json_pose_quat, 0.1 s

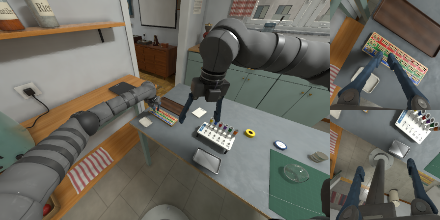R 388 -150 321, 0 0 -100, 0 -100 0, 124. L 734 33 72, 39 -13 -91, -31 -95 0, 14. Camera 103 -4 633, 74 -4 -68, -5 -100 0
{"right": {"position": [0.388, -0.150, 0.321], "rotation": [0.001, -1.000, 0.001, 0.000], "gripper": 0.124}, "left": {"position": [0.734, 0.033, 0.072], "rotation": [0.034, 0.966, -0.153, 0.206], "gripper": 0.014}}

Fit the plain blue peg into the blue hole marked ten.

{"left": {"position": [0.737, 0.045, 0.068]}}
